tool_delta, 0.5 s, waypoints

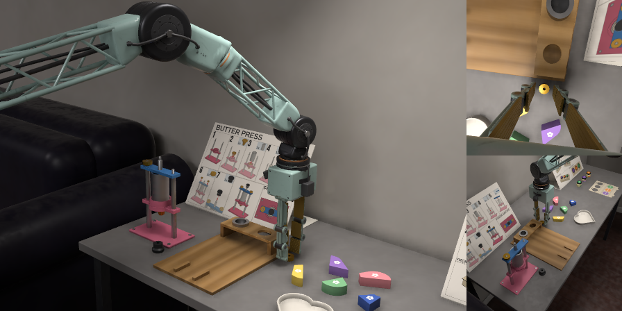R 165 721 1489, 0 100 -1, 66 1 75, 50. Camera 1539, 0 29 96, 100 -1 0

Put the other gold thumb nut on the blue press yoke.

R500500511499500500500
